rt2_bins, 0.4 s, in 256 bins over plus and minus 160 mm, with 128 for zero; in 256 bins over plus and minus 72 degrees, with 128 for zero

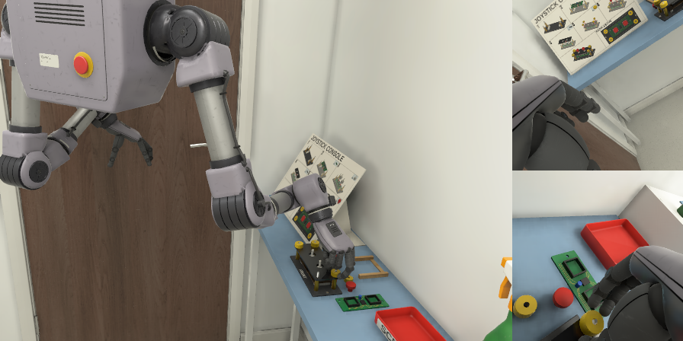R 285 -506 864, 0 0 -100, -43 -90 0, 30, tips 15 25 124, 23 70 126, 5 69 125, -11 40 66, -27 38 59. L 320 189 1019, 0 0 -100, -70 72 0, 96, tips 15 12 123, 26 -105 124, 5 -106 125, -16 -106 122, -40 -102 103. Base. Camera -721 -684 1484, 87 37 -34, 41 -91 6

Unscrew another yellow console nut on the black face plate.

0 128 128 127 127 128 129 203 128 133 129 127 122 128 128 123 128 128 128 128 128 128 128 128 128 128 128 128 128 0 128 128 128 128 128 128 128 128 128 128 128 128 128 128 128 128 128 128
